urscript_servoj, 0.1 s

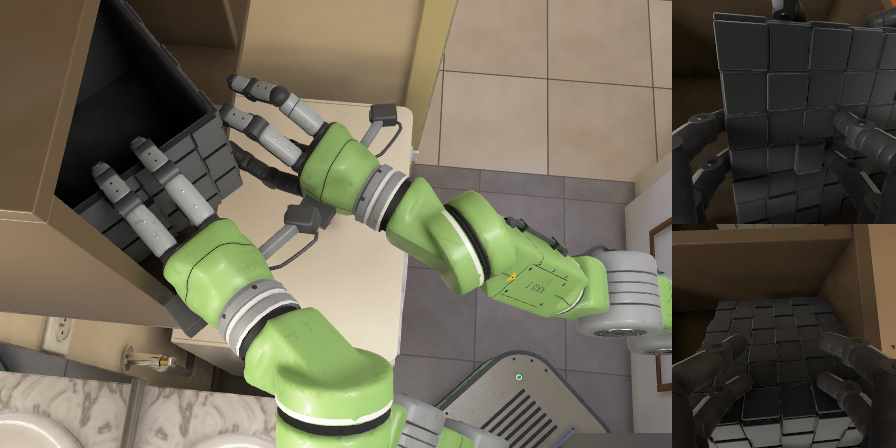R joints -49 87 39 15 126 69 3, 652 268 1649, 94 33 -5, -5 0 -100, 55, tips 18 -36 147, 18 35 147, -18 36 147, -18 -35 147. L joints 30 89 42 43 164 124 134, 619 379 1700, 97 4 -26, -26 -1 -97, 73, tips 18 46 147, 18 -43 147, -18 -44 150, -18 41 149. Torso joints 747. Camera 360 377 2234, 24 -19 -95, -64 -77 -1
servoj([-0.8537, 1.5113, 0.6757, 0.2688, 2.1913, 1.2123, 0.0570]) # right
rq_move(143) # right
set_thumb([0.018, -0.036, 0.147]) # right
set_index([0.018, 0.035, 0.147]) # right
set_middle([-0.018, 0.036, 0.147]) # right
set_ring([-0.018, -0.035, 0.147]) # right
servoj([0.5207, 1.5514, 0.7293, 0.7586, 2.8591, 2.1615, 2.3406]) # left
rq_move(107) # left
set_thumb([0.018, 0.046, 0.147]) # left
set_index([0.018, -0.043, 0.147]) # left
set_middle([-0.018, -0.044, 0.150]) # left
set_ring([-0.018, 0.041, 0.149]) # left
set_torso([0.747])

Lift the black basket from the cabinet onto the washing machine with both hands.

servoj([-0.8588, 1.5390, 0.6405, 0.2611, 2.1875, 1.1994, 0.0723]) # right
rq_move(142) # right
set_index([0.018, 0.036, 0.147]) # right
set_ring([-0.018, -0.036, 0.147]) # right
servoj([0.5230, 1.5399, 0.7278, 0.7697, 2.8740, 2.1510, 2.3475]) # left
rq_move(137) # left
set_index([0.018, -0.034, 0.147]) # left
set_middle([-0.018, -0.035, 0.150]) # left
set_ring([-0.018, 0.032, 0.149]) # left
